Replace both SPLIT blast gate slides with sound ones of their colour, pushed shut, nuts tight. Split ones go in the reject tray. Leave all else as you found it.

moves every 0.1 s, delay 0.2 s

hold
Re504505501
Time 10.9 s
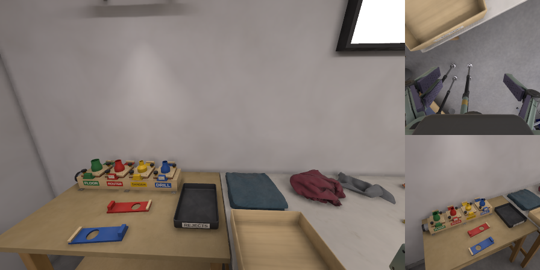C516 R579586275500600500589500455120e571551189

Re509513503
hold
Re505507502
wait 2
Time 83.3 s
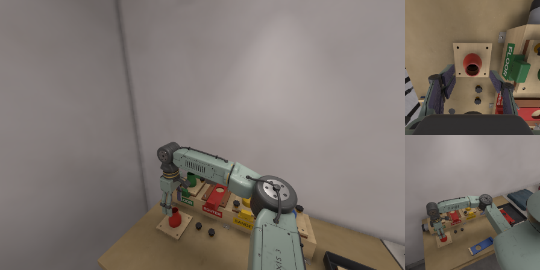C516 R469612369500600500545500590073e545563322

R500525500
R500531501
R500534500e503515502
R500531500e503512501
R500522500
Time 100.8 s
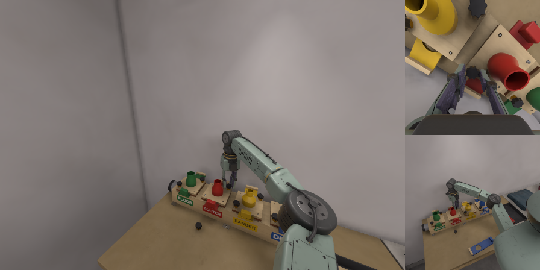C516 R533606397500600500402500479030e560568313

R507500474e526498479
R510500488
R505500512
R498501530
R493501527
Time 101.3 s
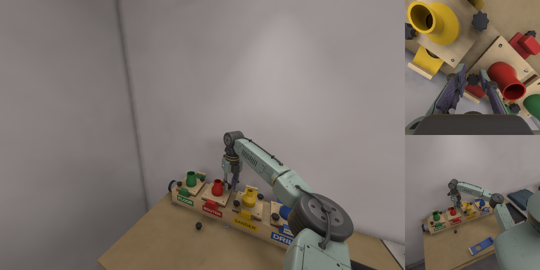C516 R535606392500600500402500478030e565567310

R491501511
R494500487
R502499470e530499477
R507499472
R510499488
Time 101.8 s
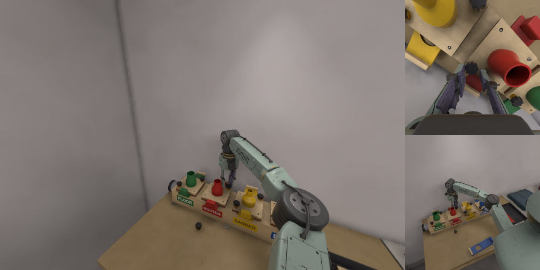C516 R533607395500600500402500478030e562567312

R505500513
R499501530
R493501527
R490500512
R494499488
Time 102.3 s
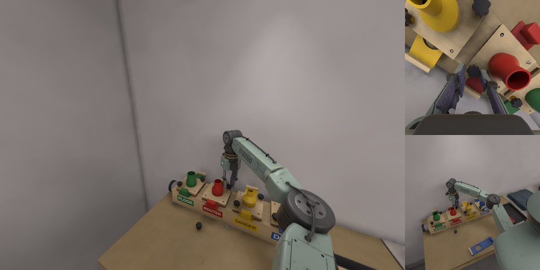C516 R534606399499600499402499478030e560568314

R502499470e530498477
R507499472e527499479
R510499488
R505500513
R498501530
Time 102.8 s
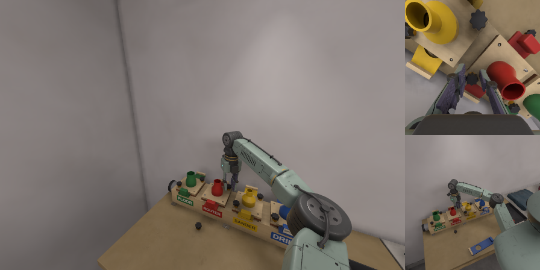C516 R534606392500600500402500478030e564567310

R493501527
R491501511
R494500488
R502499471e529498478
R507499472
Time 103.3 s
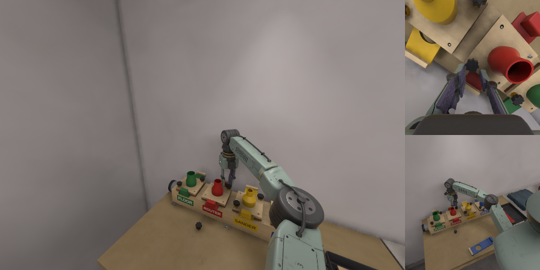C516 R532607399500600500402500479031e558568315

R510499487
R505500512
R498501530
R493501527
R491500511
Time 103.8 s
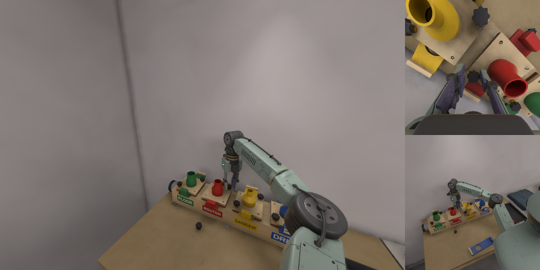C516 R534606395499600500402499478030e564568311

R494499487
R502499471e529499478
R504499477
R503499498500500500500
R500500508
